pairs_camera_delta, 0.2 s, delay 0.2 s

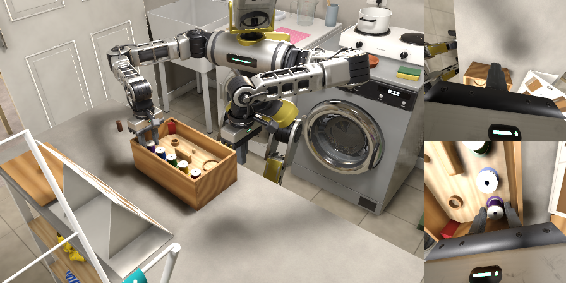R -211 11 1271, 4 80 59, -69 45 -56, 39. L 80 48 1023, 4 80 59, -69 45 -56, 0. Base. Camera 852, -5 -80 -59

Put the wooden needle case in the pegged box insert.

R: position x=-9 y=-46 z=-23 rotation rx=+0.1 ry=+0.0 rz=-0.1 | base forward=+0 left=+0 turn_left=+0.0
